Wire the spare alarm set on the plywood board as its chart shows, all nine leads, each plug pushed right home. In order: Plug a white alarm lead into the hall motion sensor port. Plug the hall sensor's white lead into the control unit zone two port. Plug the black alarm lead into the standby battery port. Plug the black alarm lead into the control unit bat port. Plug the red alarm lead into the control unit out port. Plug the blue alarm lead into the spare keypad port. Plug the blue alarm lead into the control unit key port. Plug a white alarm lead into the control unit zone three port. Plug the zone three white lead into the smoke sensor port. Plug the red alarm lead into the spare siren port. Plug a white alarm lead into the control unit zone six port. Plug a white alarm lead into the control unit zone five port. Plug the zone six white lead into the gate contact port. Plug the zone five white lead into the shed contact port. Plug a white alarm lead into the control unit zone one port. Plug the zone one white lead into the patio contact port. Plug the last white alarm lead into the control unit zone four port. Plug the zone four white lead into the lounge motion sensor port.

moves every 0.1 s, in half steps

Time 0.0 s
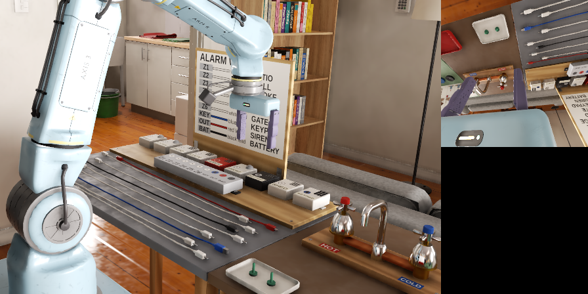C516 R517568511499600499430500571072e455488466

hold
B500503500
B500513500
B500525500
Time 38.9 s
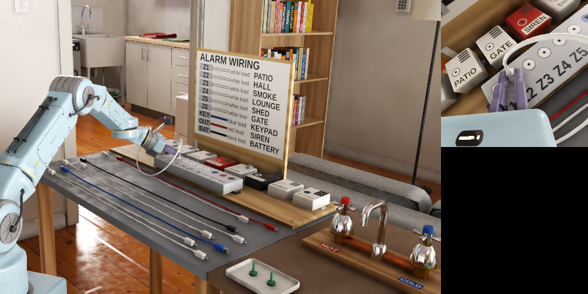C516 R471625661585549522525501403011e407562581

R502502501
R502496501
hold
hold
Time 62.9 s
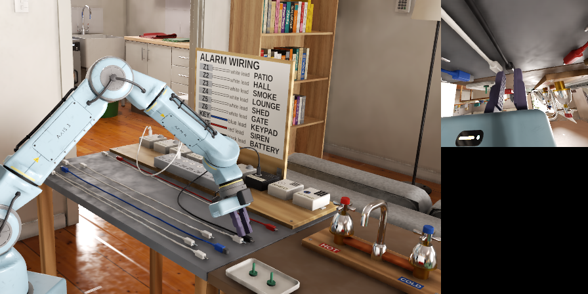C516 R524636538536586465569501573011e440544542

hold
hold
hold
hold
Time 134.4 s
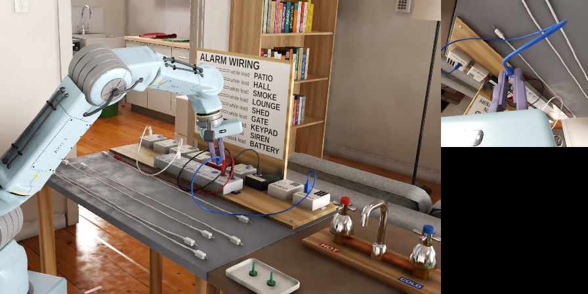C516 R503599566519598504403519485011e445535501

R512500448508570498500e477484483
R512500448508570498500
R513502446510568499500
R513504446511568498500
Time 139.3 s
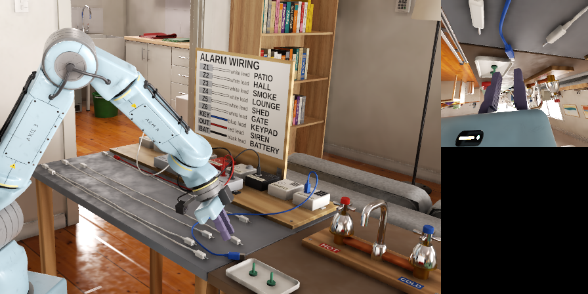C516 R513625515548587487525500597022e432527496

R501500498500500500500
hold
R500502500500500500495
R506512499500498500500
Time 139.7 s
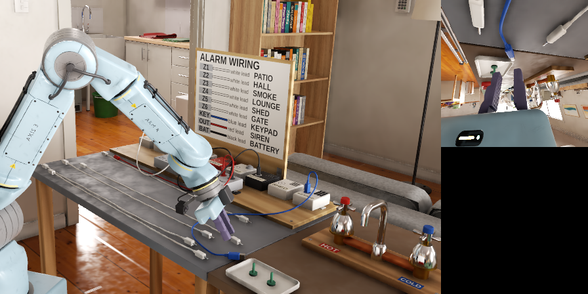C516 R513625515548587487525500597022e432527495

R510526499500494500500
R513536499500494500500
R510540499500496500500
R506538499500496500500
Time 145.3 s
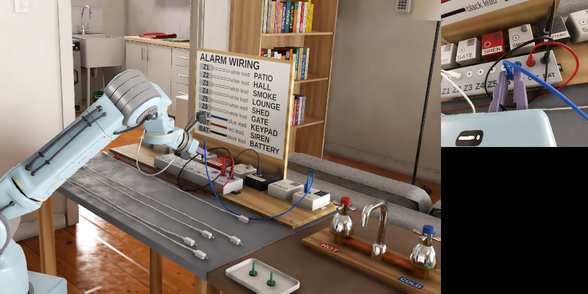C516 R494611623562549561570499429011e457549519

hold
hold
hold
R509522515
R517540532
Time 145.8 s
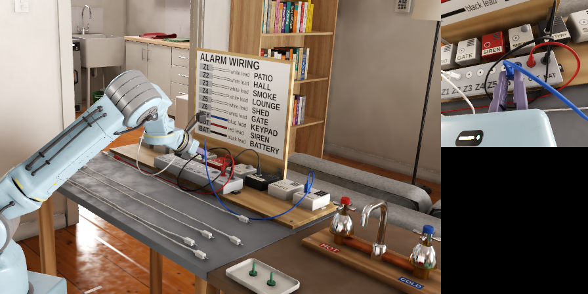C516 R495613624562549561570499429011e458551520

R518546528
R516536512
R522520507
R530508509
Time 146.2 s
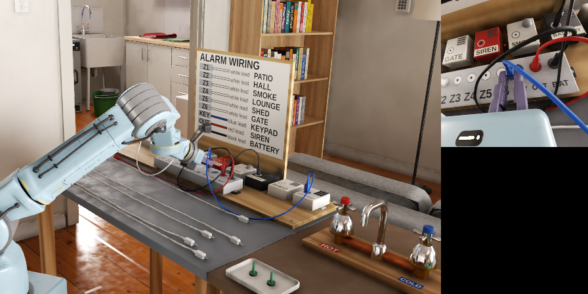C516 R499621629562549561570500429011e462558525

R535500515
R540500523e514524511
R537500524
R532500520
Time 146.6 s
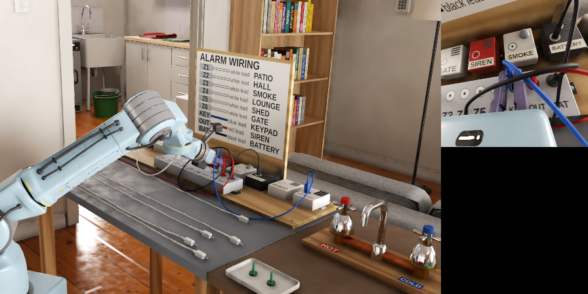C516 R507621633562550561570500429011e465562528

R517498513
R503500502
R484500488
R469500478
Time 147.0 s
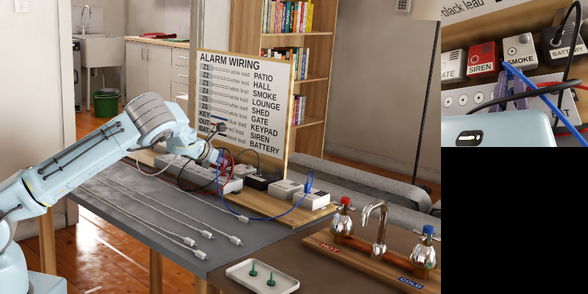C516 R508621634562549561570500429011e465563529

R469498478
R477500483
R488502492
R496504500
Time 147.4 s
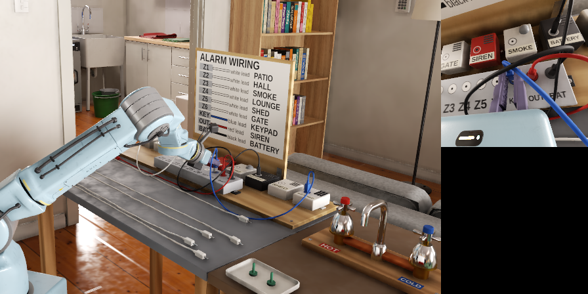C516 R503621630562549561570500429011e464559526

R499508502
R500510500
R500512500
R501512498
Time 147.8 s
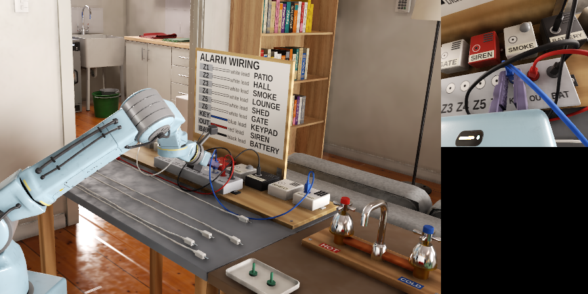C516 R503622630562549561570500429011e464561526

R501514498
R501514498499500502500
R501510498
hold
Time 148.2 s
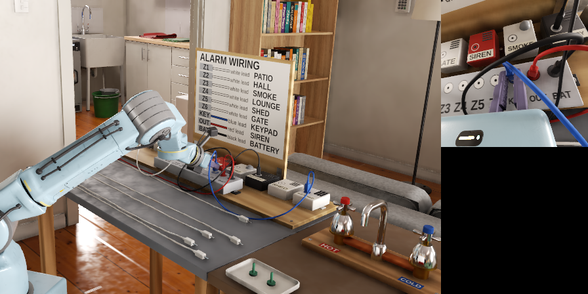C516 R503624630562549561570500429011e465561526

hold
R501516498
R501526498e511518502
R501534498
R501534498
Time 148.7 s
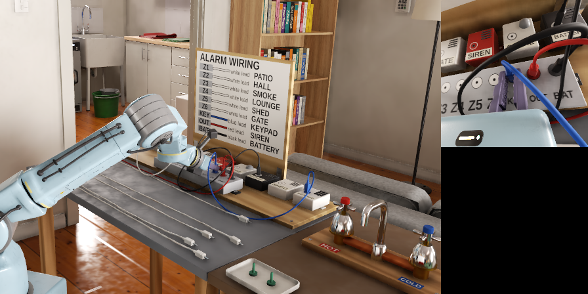C516 R503625630563547562570500429011e466564526

R501532498
hold
R503520499
R503510499
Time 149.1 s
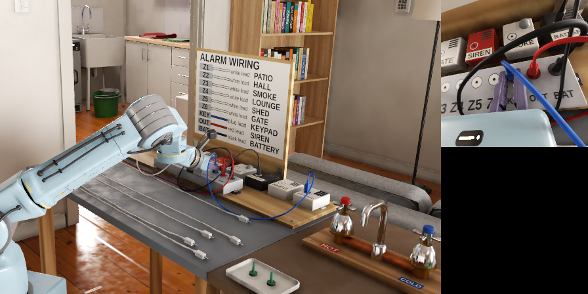C516 R503625630563547562570500429011e466564526

R500502500
R500498500
R500496500
hold
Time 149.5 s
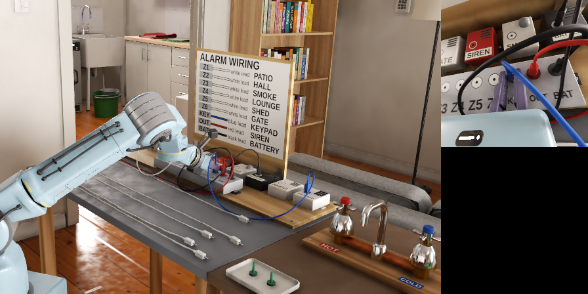C516 R503625630562550561570500429011e465562527

hold
R501506498
R501514498
R501526498
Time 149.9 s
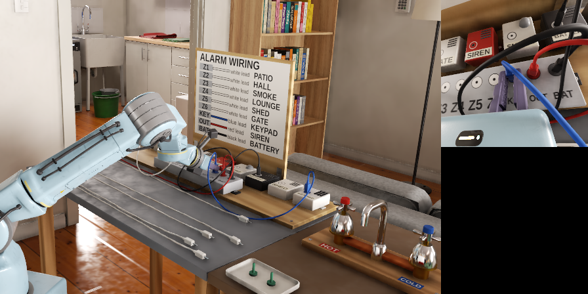C516 R503625630562549561570500429011e465563527

R501536498
R500538500
R502536501
R502524501e503510502
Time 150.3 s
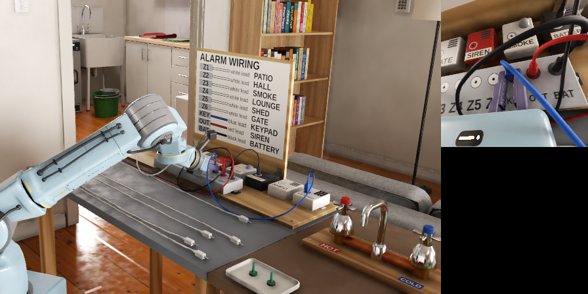C516 R503626630563546562570500429011e466564527

R502512501
R502506501
R500500500
hold
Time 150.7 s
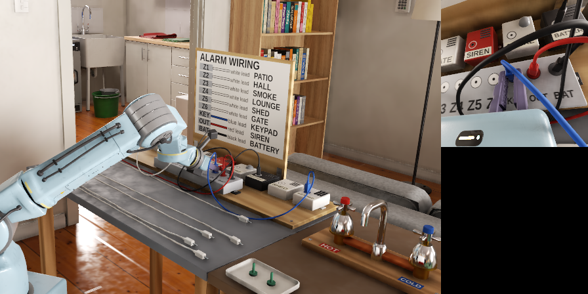C516 R503625630562549561570500429011e465563526

hold
R500508500
R501516498
R501526498
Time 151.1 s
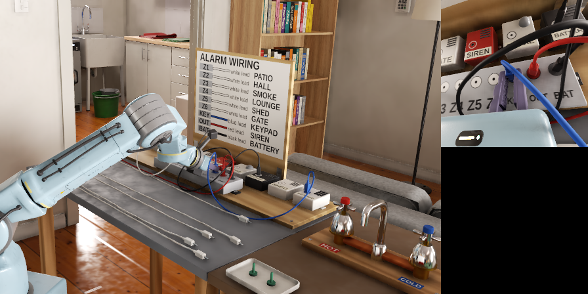C516 R503625630562548561570500429011e466563526

R501536498
R500538500
hold
R502524501
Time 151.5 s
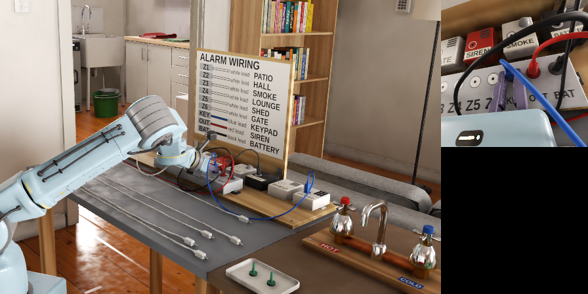C516 R503626630563546562570500429011e466564526

R502514501
R502506501
R500500500
hold
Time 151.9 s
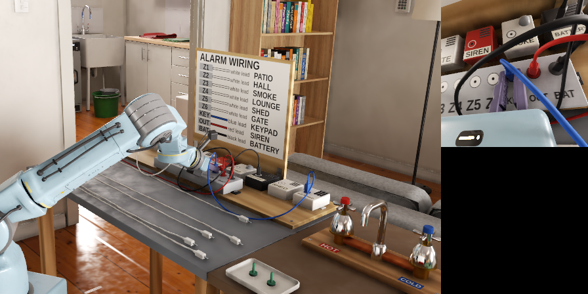C516 R503626630562549561570500429011e465563527

hold
R500508500
R501516498e510514499
R501526498e514520500
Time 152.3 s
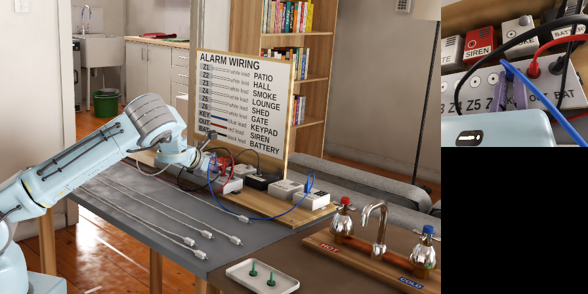C516 R503626630562548561570500429011e466563527

R500536500
R502538501
hold
R502524501
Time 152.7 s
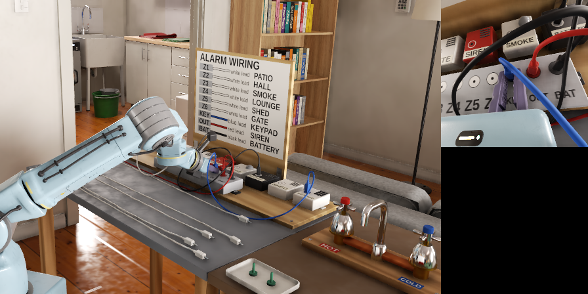C516 R503627630563546562570500429011e467565526

R502514501
R502506501
R500500500
hold
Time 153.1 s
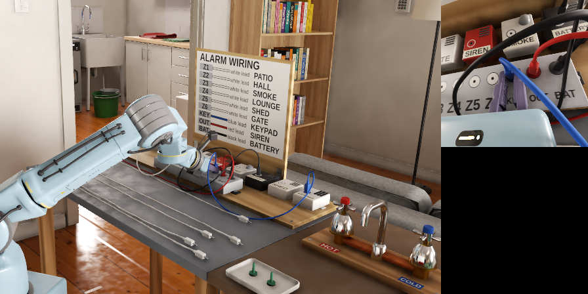C516 R503627630562549561570500429011e466563527

hold
R500500500500500500510
R500500500500500500506
hold
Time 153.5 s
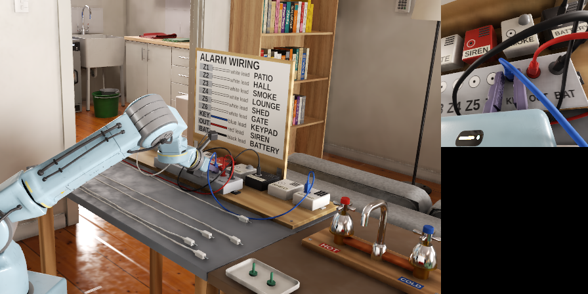C516 R503627630562549561570500429017e466563527

R500500500
hold
R497498493
R494496487
R486488481
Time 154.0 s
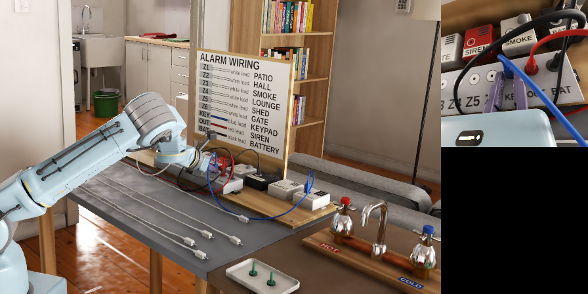C516 R502626628562549561570500429017e466562526

R479478477
R476462475e481464474
R475448477e475456472
R471434479498500503500e463446472
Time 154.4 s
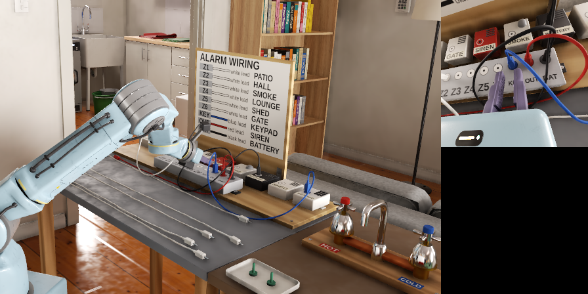C516 R496616623562549561570500429017e462555520

R466430483498502511500e456442477
R462446500496506521500e465460492
R458468518494508532500e476480511
R453480529494510539500e483490523
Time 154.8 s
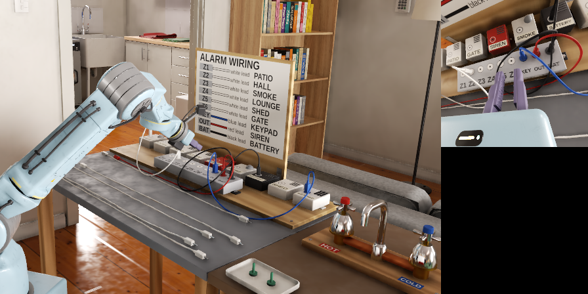C516 R488606624554562557566510426017e454546518

R447484535493512545500e493502533
R445492541489514550500e503516544
R440498545488516552500e505528555
R436500549488520552500e501532565
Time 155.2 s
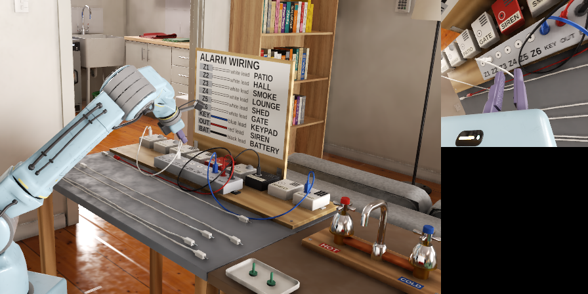C516 R475604633533582546550526417017e454548527

R433502552489524550500e497532572
R432502554492526547500e490532575
R427504558493530545500e484532577
R424504560493532545500e478534579
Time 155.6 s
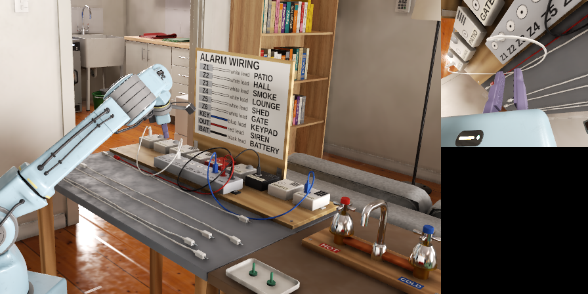C516 R460604646510593536520533408017e452555544

R423504562494536543500e472534577
R419504564495538542500e467536578
R417504568494538539500e459536576
R417506568494538539500e456538576
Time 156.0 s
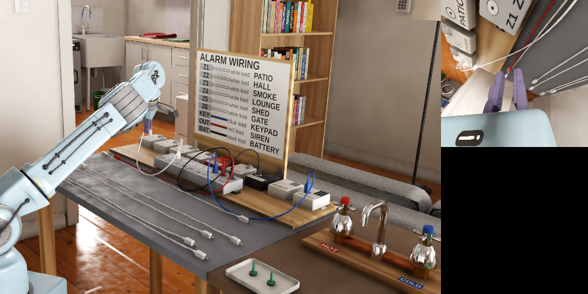C516 R442605660490595531483529406017e444563561

R413508570494540536500e449542577
R414510571492540535500
R411514573492540535500
R413522573490540534500
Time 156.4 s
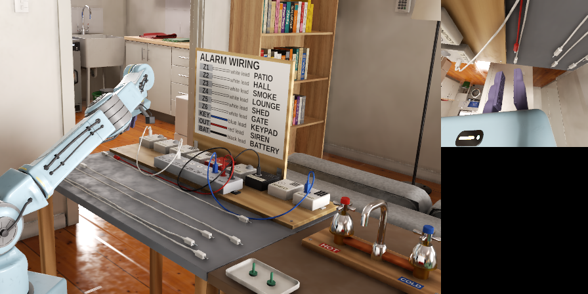C516 R423608676474592530449514415017e431573578

R414532571492536531500
R419544567494532525500
R433552557498526515500
R442560551502522508500
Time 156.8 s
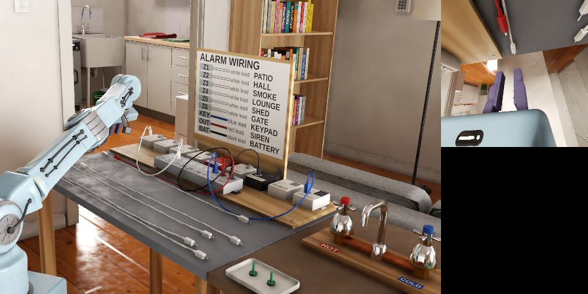C516 R406618689467588534430501429017e413587592

R460550536503516507500
R472536525502510504500
R484518514
R497506505
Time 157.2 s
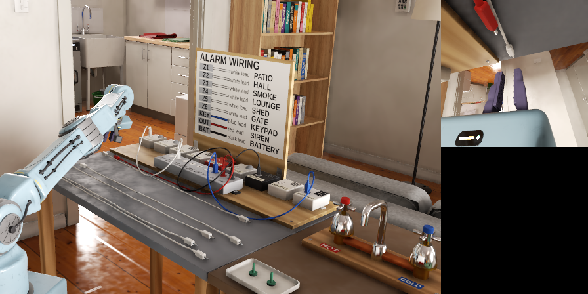C516 R401625694467587537425500433017e408593595

hold
hold
R496514502
R492530505500498500500
R490542505
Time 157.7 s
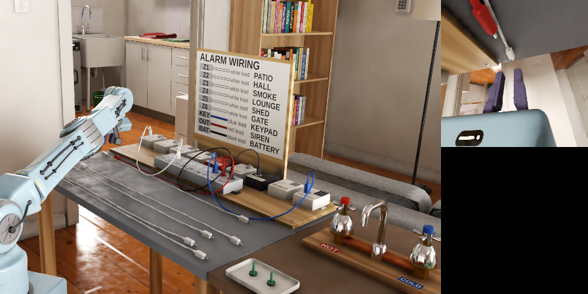C516 R400628694467587537426500433017e408594595

R490546505500498500500
R495542504
R499536502
R502522501
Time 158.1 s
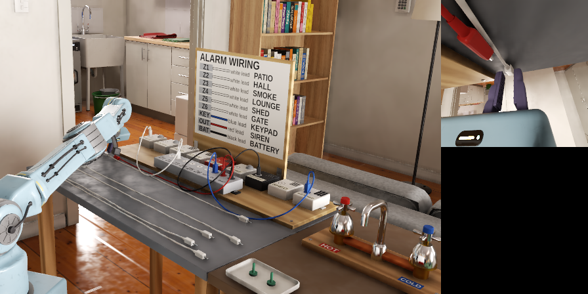C516 R399637695466587536426500432017e411597595

R502514501
hold
R500504500
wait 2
R500502500500500500483
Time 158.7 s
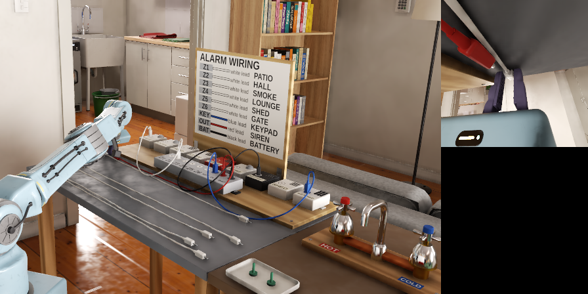C516 R399639695466587537426500432017e411598595

hold
hold
hold
hold
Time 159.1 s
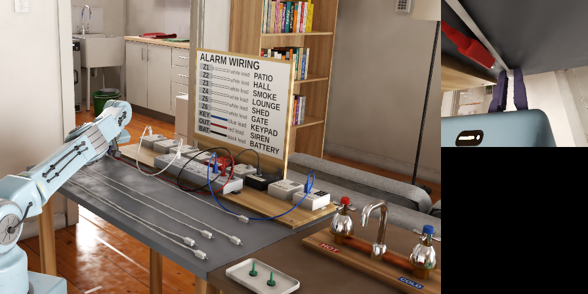C516 R399639695466587537426500432011e412598595

R501480498500504500500
R504458498498512499500
R515440488493524500500e510462488
R527438477486534500500
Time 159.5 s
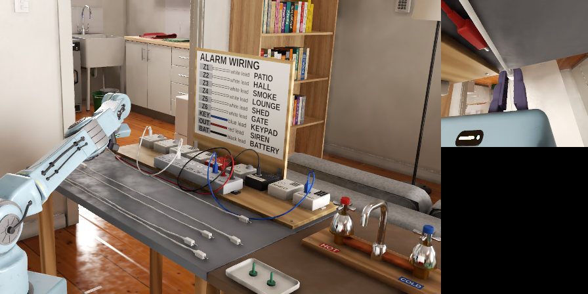C516 R400631694470588538420499440011e413593593

R540438466482544498500
R544440461481550497500
R553442458481556497500
R556442453481560497500
